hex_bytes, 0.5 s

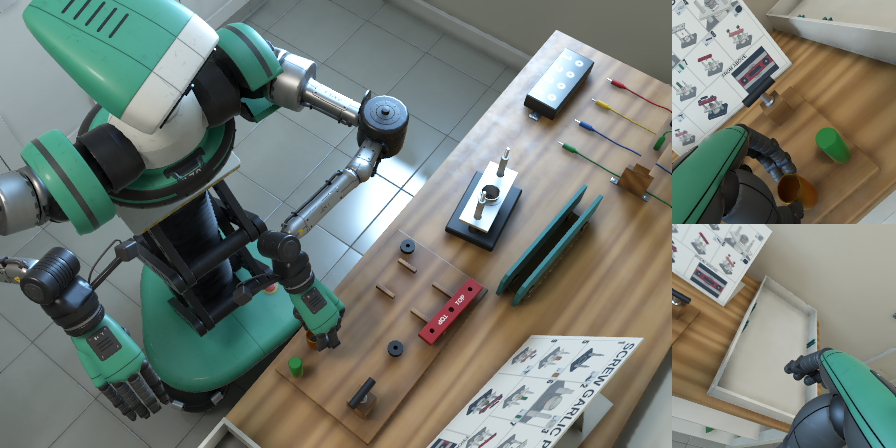R -318 1055 356, 0 100 0, 65 0 -76, 96, tips 15 -12 123, 21 106 124, 4 106 125, -13 107 122, -28 104 102. L -59 1284 505, -1 100 1, -68 -1 74, 26, tips 14 -24 124, 24 -65 126, 6 -64 126, -10 -40 65, -21 -39 59. Base. Camera 2223, -1 86 50, 100 2 0

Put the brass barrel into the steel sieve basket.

8008008008008008000008008008008008008008008008008008008008008008004AD7EA4AC800800800E4180E7CC7F67FC8237EF7FB8287F38018017CE80C7F37D8800800800
